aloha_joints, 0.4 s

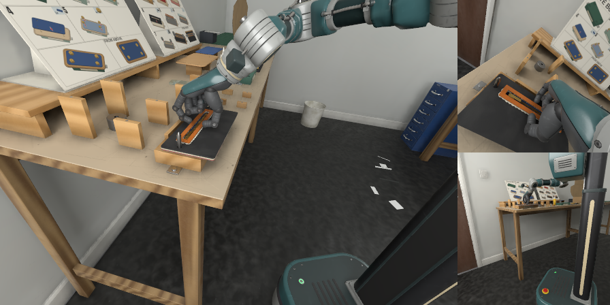R joints 54 66 -69 123 33 -79 85, 503 -247 836, 5 2 -100, 91 -42 4, 14, tips 17 27 107, 17 67 108, 6 45 63, -10 43 56, -22 42 51. Torso joints 631. Base. Camera 533 197 1075, -20 -80 -57, -98 19 8
[0.943, 1.153, -1.201, 2.140, 0.578, -1.382, 1.476, 0.14, 0.017, 0.027, 0.107, 0.017, 0.067, 0.108, 0.006, 0.045, 0.063, -0.010, 0.043, 0.056, -0.022, 0.042, 0.051, 0.631, 0.000, 0.000, 0.000]

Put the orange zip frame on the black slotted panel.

[0.948, 1.155, -1.197, 2.143, 0.585, -1.388, 1.472, 0.21, 0.016, 0.021, 0.107, 0.017, 0.072, 0.108, 0.006, 0.044, 0.065, -0.010, 0.042, 0.058, -0.021, 0.041, 0.053, 0.631, 0.000, 0.000, 0.000]
